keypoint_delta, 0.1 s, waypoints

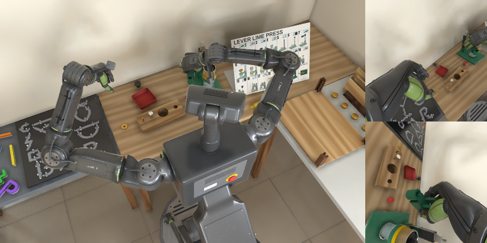R 10 1073 1002, 3 89 46, -100 0 6, 26, tips 16 26 124, 22 67 126, 4 67 125, -12 63 122, -27 62 110. L -295 898 775, 25 97 5, 15 1 -99, 35, tips 16 -21 125, 21 -72 125, 5 -72 125, -13 -72 122, -27 -75 109. Base. Camera 1309, -2 83 56, 100 3 0

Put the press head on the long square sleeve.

R534471537471500506500500496t500529489i499481494m500491497r500495498l500500500 L500500500501500496500500505t500500500i500499500m500500500r500500500l500500500 B500500500
